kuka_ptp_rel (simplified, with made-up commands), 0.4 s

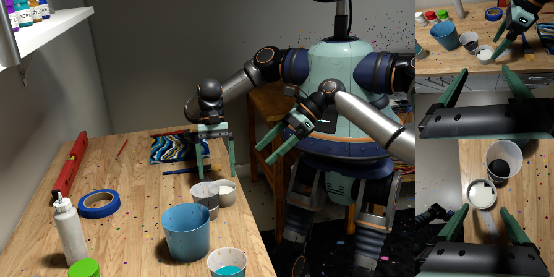R joints 51 42 -38 116 -116 99 16, 462 -168 64, 31 25 -92, 60 -80 -1, 74. L joints 64 22 -67 132 -144 86 53, 398 -53 124, 58 -52 -62, -67 -74 -1, 80. Torso joints 346. Camera 1180 424 578, -70 -59 -40, -61 78 -9

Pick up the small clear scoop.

R: PTP_REL {A1 -11.91, A2 17.30, A3 14.17, A4 2.77, A5 17.25, A6 -6.97, A7 -24.44}
R: GRIP(68.1)
L: PTP_REL {A1 -0.90, A2 -0.03, A3 -0.79, A4 -1.28, A5 -1.59, A6 -1.87, A7 -0.49}
